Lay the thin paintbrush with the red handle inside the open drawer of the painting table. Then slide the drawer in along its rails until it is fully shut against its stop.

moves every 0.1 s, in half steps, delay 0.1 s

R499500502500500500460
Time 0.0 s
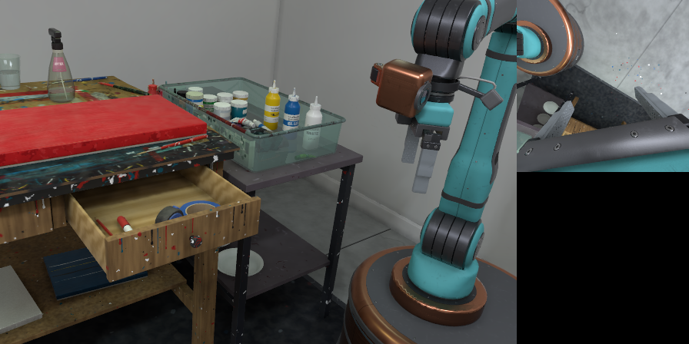C524 R571576430500600500486500401110

R492502509500498500460
R482504521499496502460
R463508545498492504460
R442512571498486506465
R423516595497482507500
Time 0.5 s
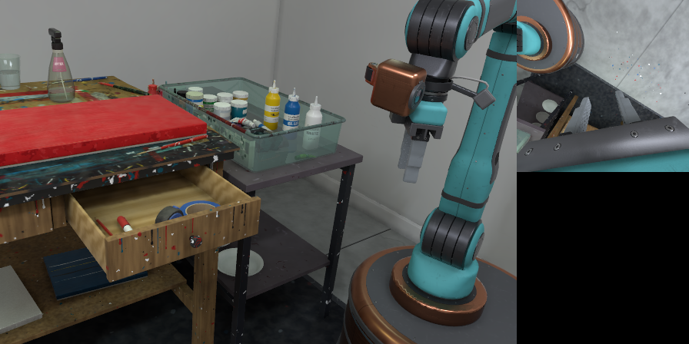C524 R567577435498600500489499401031

R408520611496478509500
R402524619496476509500
R398524622497476512500
R398524624497476512500
R398524624497476512500
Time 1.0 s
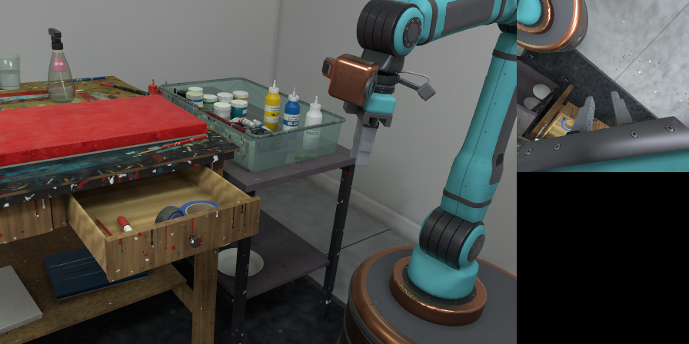C524 R551581454494600496503497400031

R396524623497476512500
R397524626497476512500
R397524626497476512500
R397522626497476512500
R396524623497476512500
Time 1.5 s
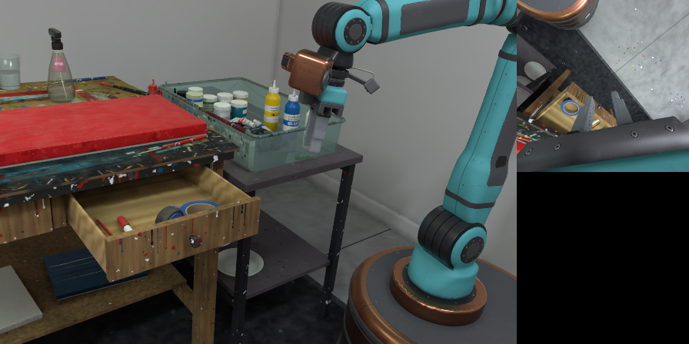C524 R531585479487599492520494402031

R396524623497474512500
R396524623497474512500
R397524626497476512500
R397524626499476513500
R397524626497476512500
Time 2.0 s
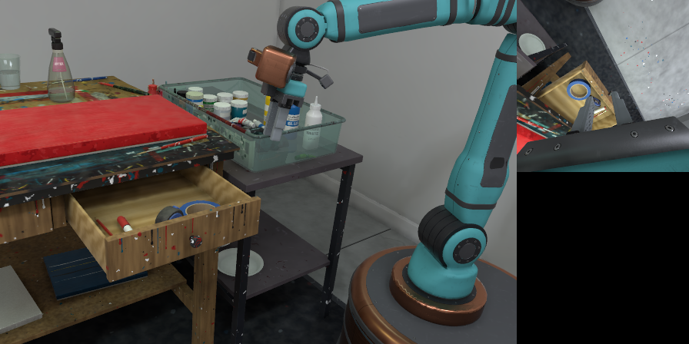C524 R512590502482597487536494407031

R398524624497476512500
R396526623497476512500
R398526624497476512500
R398524624497476512500
R398524624498476510500
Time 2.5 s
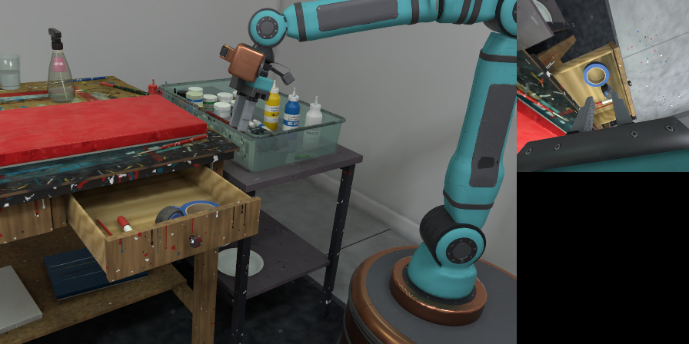C524 R493594525477595481551495414031

R398524624498476510500
R398526624498476510500
R398526624497476512500
R401524621497476512500
R405524616497478512500
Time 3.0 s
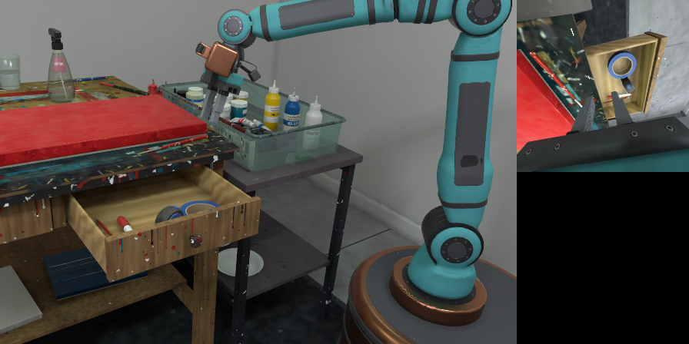C524 R474598548474593475565497424031

R419520598498480510500
R438516576500486506500
R459512550500490504500
R477508529
hold
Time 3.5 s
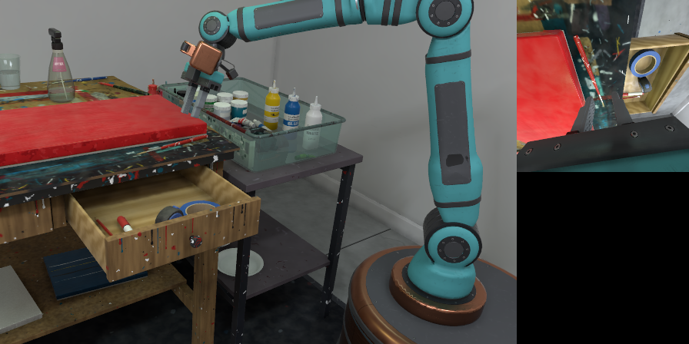C524 R463601562473592472572500430031

R495502507
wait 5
R498502504
R497504503
hold
hold
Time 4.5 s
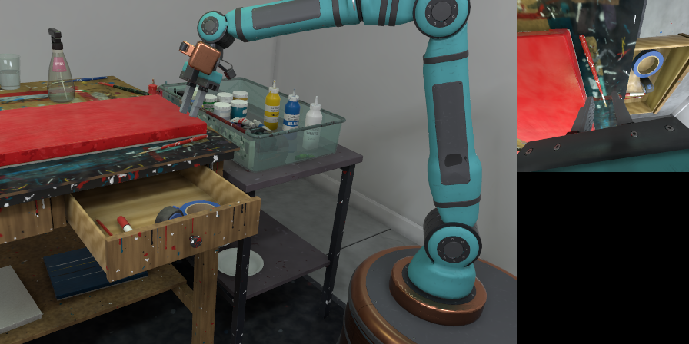C524 R462601562473592472572500431031

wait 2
R495512502
R487524499
R476548496498498499500
R466568494
R465580491
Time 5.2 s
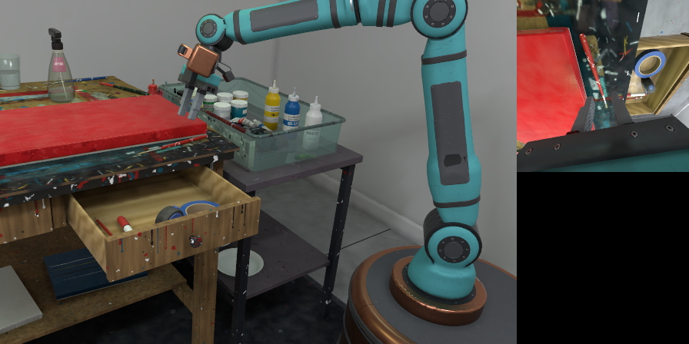C524 R460605562473592472572500431031

R472582490
R480570491
R487556495
R493542497
R496534498
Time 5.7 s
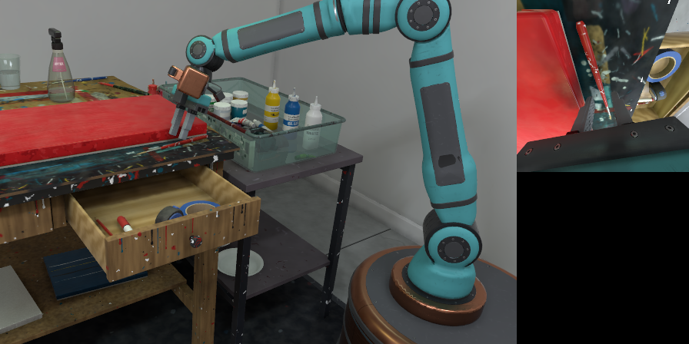C524 R456617560473592471573500431031

R496524498
hold
hold
R499504502
R499502502500500500469
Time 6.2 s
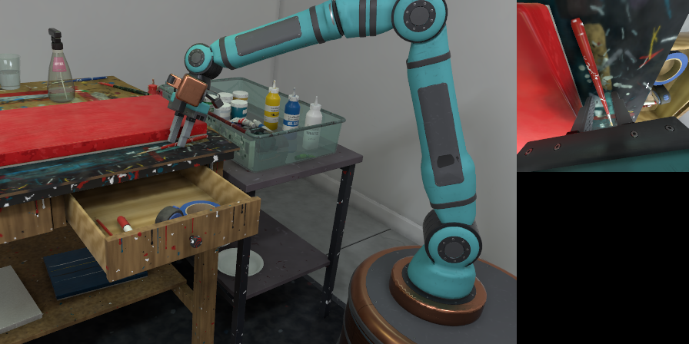C524 R455622560473592471573500431031

hold
hold
hold
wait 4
R499490502
R500476500
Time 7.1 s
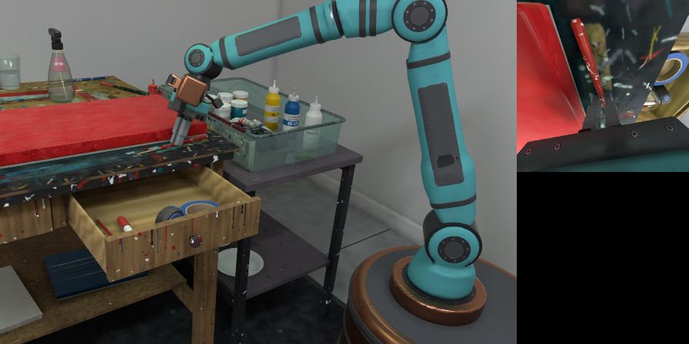C524 R455622560473592471573500431008

R502450494504502502500
R506434481506506502500
R515434454511512509500
R523450425518520514500
R529472401525526519500
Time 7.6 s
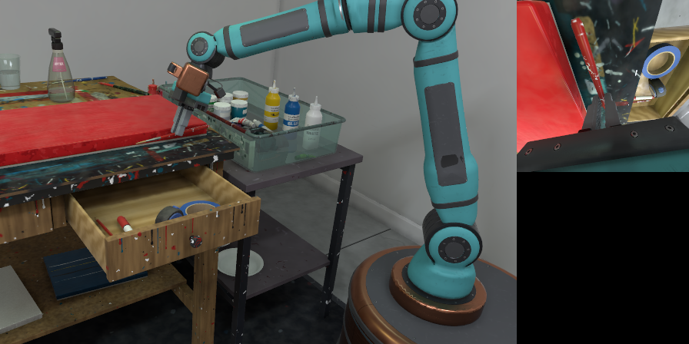C524 R457611554469592477569505428008

R532488390526528520500
R533498386527530522500
R535502387526530522500
R533504390526528522500
R530502398523526518500
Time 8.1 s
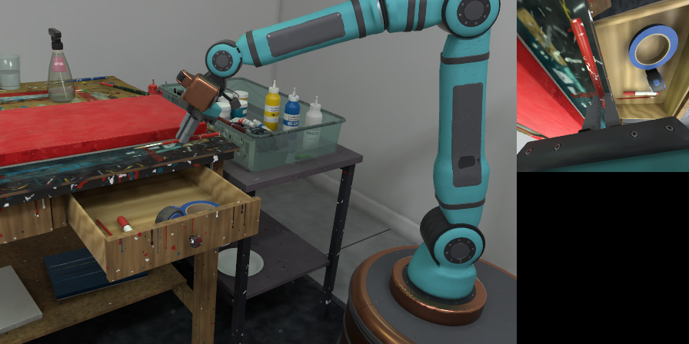C524 R463610533455589502552528419008

R524504419517520516500
R518502442512516512500
R510502467
R504502484
R500502494502502501500
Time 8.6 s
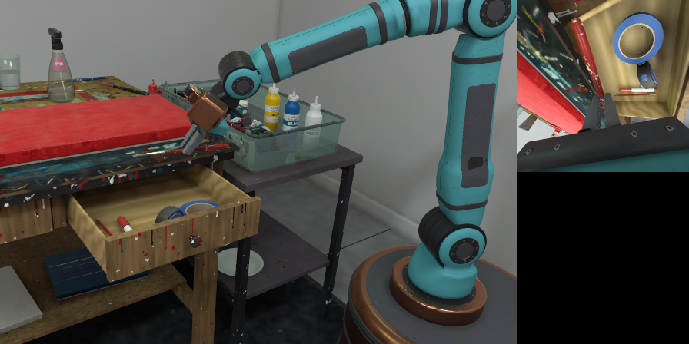C524 R466610521449585514541538417008

R500502500
hold
hold
hold
R492514503
R488528503
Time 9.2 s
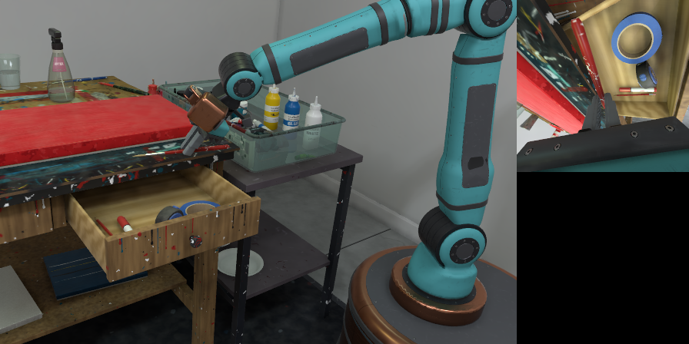C524 R466610521449585515541539417008

R476556505499500497500
R469580506
R466598508
R468608508
R470610509
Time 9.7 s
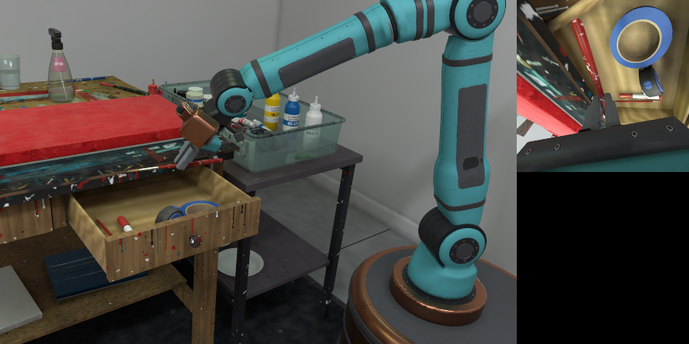C524 R461624522450585515541538417008

R470612509
R472608510
R475598509
R480580507
R485562505
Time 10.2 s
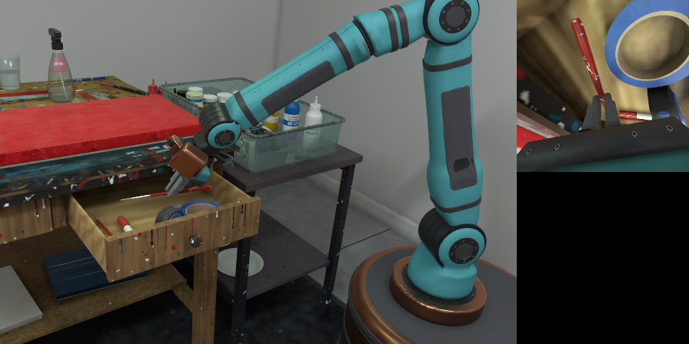C524 R456644523450585515541538417008

R488546503
R490536504
R494524504
R497514503500498500515
hold
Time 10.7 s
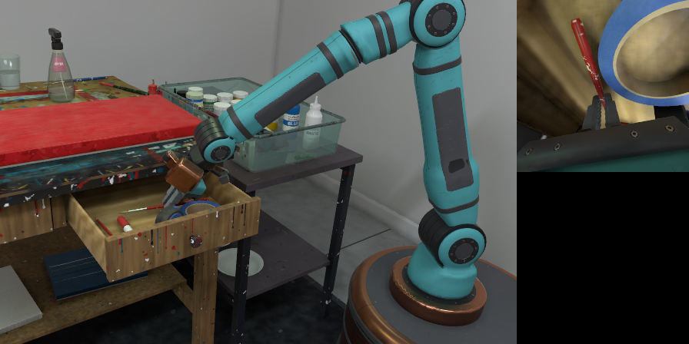C524 R455650524450585514541538417010

hold
hold
hold
hold
R502488501
R506472500
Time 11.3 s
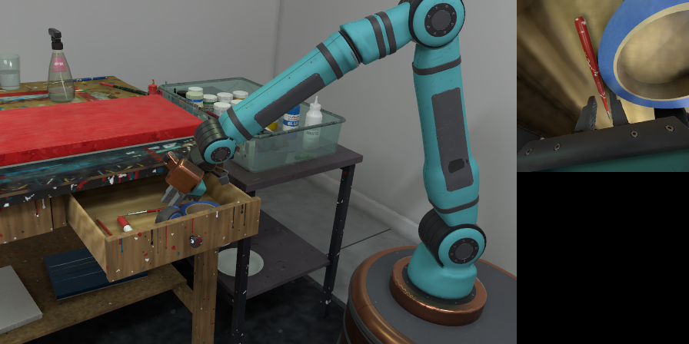C524 R455651524450585514542538418023

R514444497
R519418495
R527392492
R534376486497504501477
R544378469495512502500
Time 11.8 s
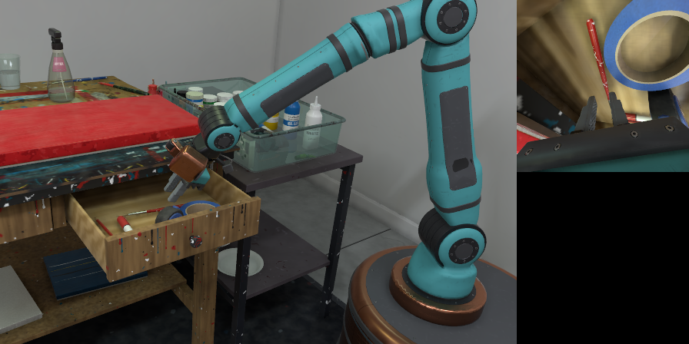C524 R458638523450585514542538418023

R549392445491524505500
R552426422489534506500
R551458406486542507500
R549482399483544508500
R548496397483546508500
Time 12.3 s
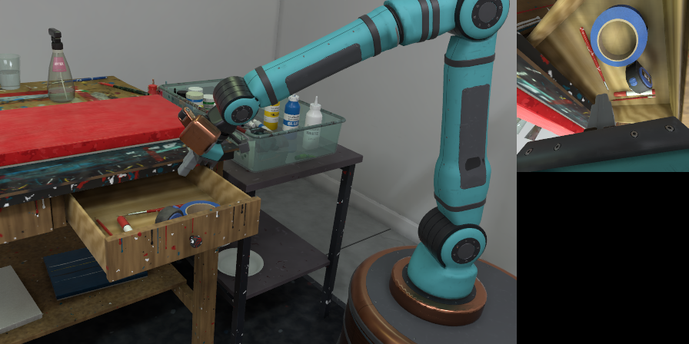C524 R467621510449584518525534409000

R549500395483548508500
R549500395483548508500
R547500394483548508500
R547500394483548510500
R546502396483548510500
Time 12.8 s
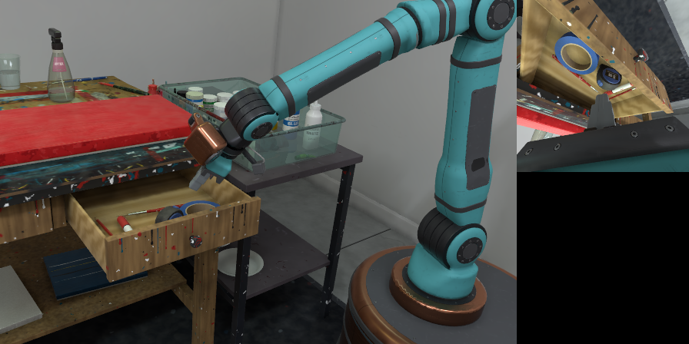C524 R476620490451584525494525403000

R548506397483548510500
R546514402483548508500
R543524408482548507500
R535546422482548507500
R529568436482548507500
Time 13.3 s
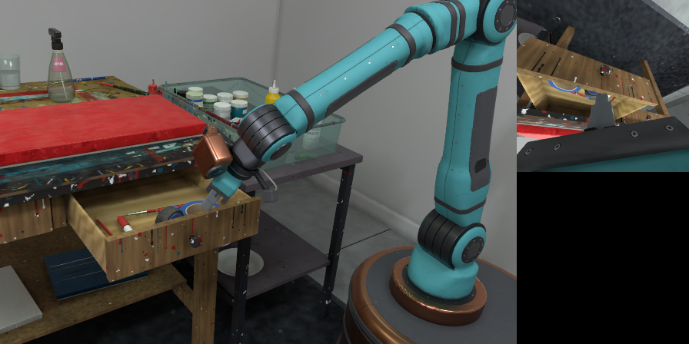C524 R485622471455584531462513408000

R516596461483546508500
R504618484486542507500
R487612514489534506500
R474594537491524505500
R466558549494516504500
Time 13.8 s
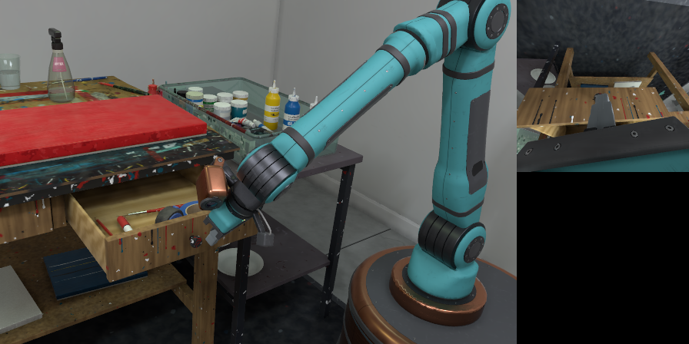C524 R487640465459585535438502422000

R466532551
R469512541
R475504533
R482502523
hold
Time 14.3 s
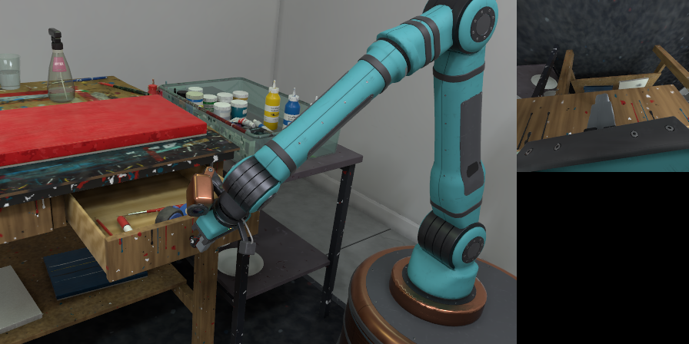C524 R481646473460585535434500425000

hold
hold
R485502520
R474502535
R455502559
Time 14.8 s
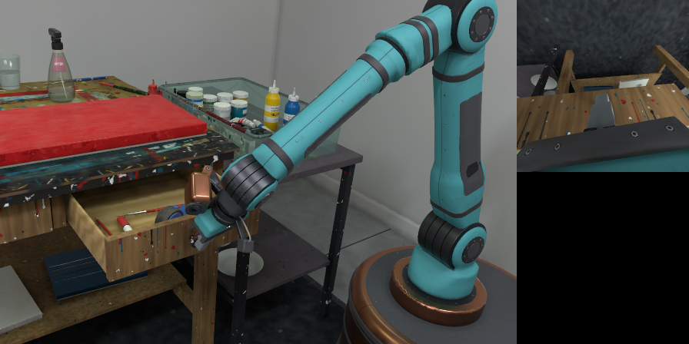C524 R481646474460585535434500425000

R439502578
R427502595
R421502604
R418502606
R417502608
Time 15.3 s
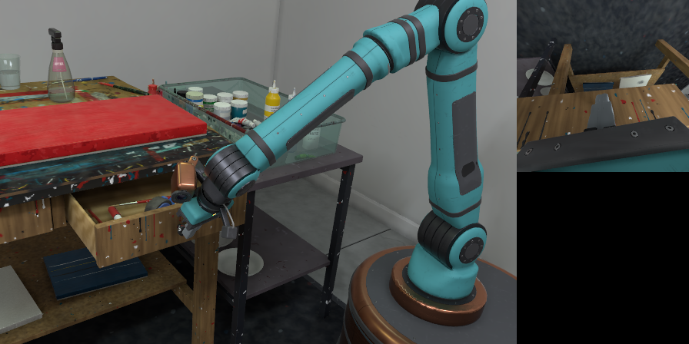C524 R470646488461585535434500425000

R416502610
R416502610
R416502610
R417502608
R423502600
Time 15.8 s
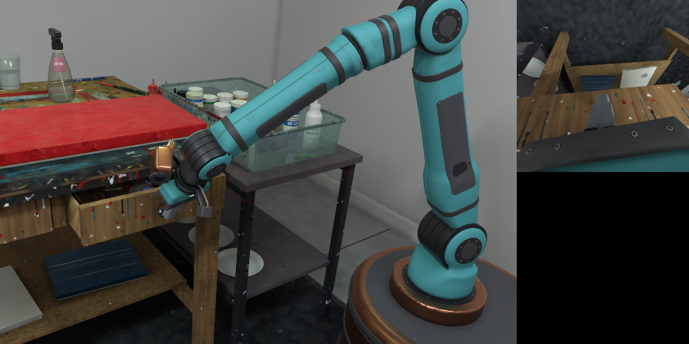C524 R456646507461585535434500425000

R433502587
R447502569
R461502551
R470502540
R475502533
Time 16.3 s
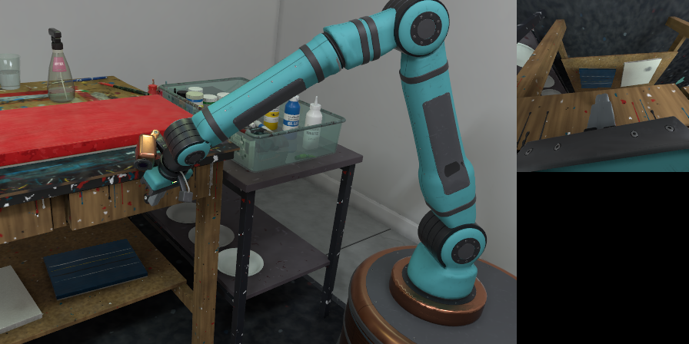C524 R446646520461585535434500425000

R476502531
R479502528
R482502521
hold
R487502516502498501500
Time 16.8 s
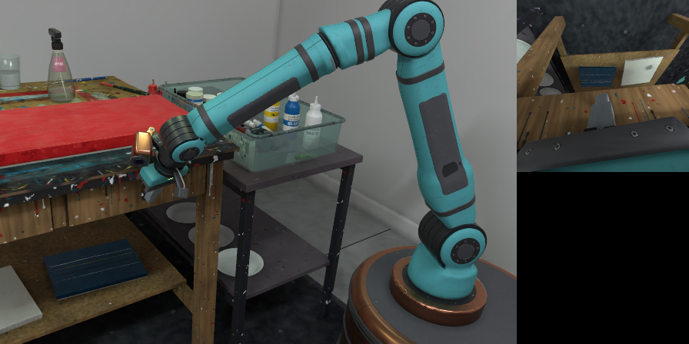C524 R444646523461585534434500425000

R486502518
R485502520
hold
hold
R494502508
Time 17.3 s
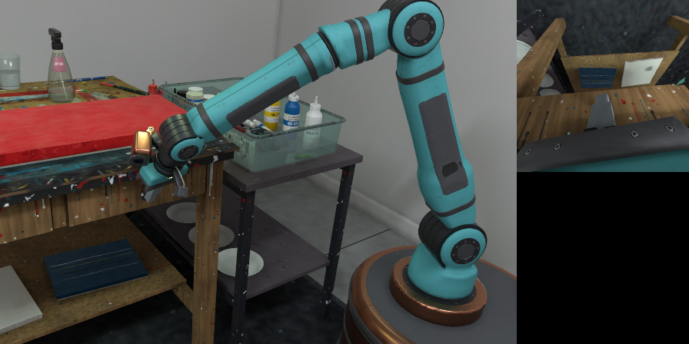C524 R444646523462586533434500425000

R505500493505500504540
R525490467505500504540
R548476438503500503540
R566454415504498502540
R571440404502498501540
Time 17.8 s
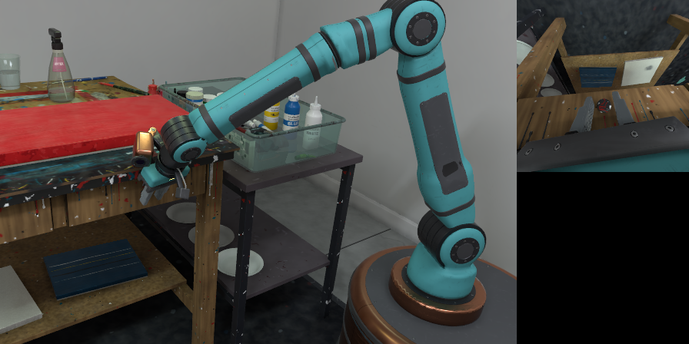C524 R447644519461585535434500425050

R558442420
R544456443
R525474467
R513488486
R503496497
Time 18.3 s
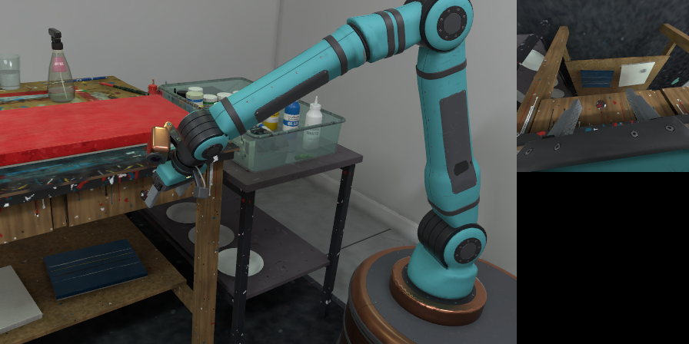C524 R457635506460585535434500425080

R500500504
hold
hold
hold
hold
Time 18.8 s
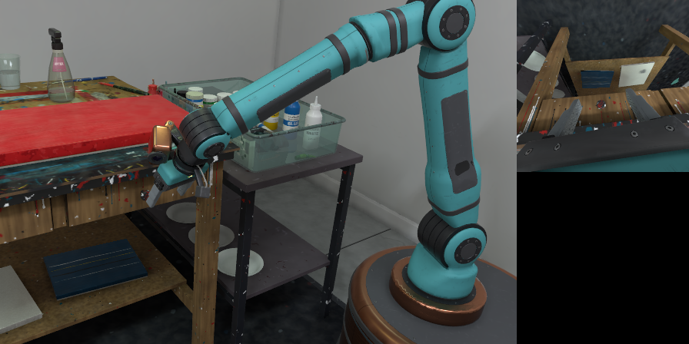C524 R457635505460585535434500425080

hold
R498500504
hold
hold
hold
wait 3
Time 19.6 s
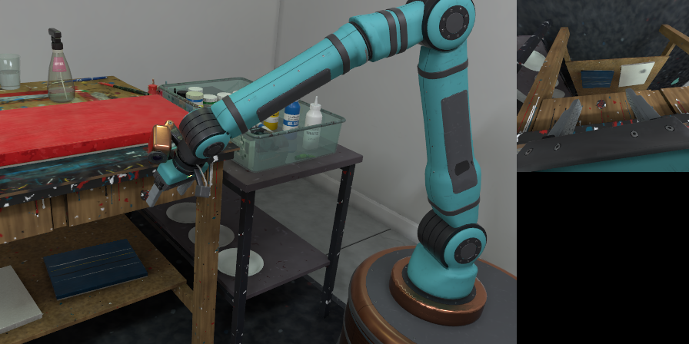C524 R457634506460585535434500425080

hold
hold
hold
hold
hold
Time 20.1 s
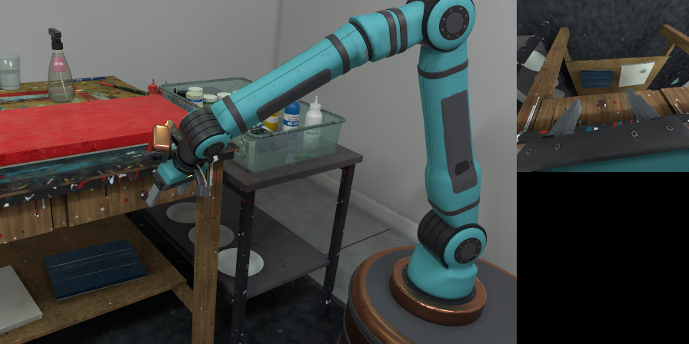C524 R457634506460585535434500425080

done
